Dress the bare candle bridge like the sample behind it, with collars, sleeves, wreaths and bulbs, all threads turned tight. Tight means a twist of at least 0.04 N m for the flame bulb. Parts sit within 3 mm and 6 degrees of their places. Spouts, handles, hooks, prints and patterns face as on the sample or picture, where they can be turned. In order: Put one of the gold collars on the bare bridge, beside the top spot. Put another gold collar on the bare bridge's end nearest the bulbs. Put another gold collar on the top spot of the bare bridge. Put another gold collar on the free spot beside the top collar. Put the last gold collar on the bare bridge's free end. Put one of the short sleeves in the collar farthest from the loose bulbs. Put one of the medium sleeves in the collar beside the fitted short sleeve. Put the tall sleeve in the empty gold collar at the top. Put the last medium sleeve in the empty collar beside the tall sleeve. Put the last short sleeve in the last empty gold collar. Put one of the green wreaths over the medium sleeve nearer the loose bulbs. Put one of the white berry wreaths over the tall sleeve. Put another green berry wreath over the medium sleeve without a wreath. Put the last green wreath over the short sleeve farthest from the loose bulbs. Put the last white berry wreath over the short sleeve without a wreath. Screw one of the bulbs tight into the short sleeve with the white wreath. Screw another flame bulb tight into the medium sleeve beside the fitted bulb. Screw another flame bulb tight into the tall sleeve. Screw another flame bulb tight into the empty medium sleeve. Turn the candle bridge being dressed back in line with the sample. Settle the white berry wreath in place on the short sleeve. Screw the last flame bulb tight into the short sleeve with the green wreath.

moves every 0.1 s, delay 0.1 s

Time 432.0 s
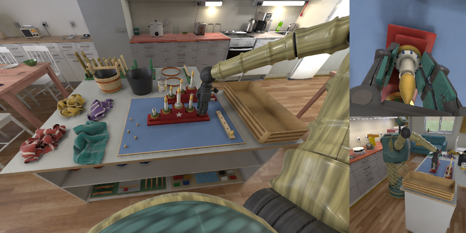C543 R545632408500600500501500400041e623512341 E480543

R500499499500496500500
R500499499500494500500
R499500500500493500500
R499500500500494500500
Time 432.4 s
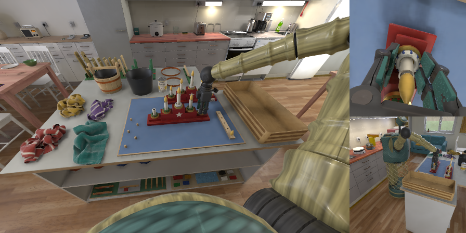C543 R545632408500600500507500400041e624513341 E480543

hold
hold
hold
hold
R499500500500500500513
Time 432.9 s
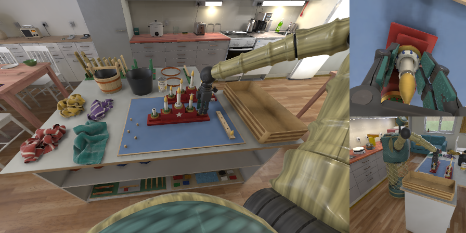C543 R545632408500600500511500401041e624513341 E480543

hold
hold
hold
R500495500
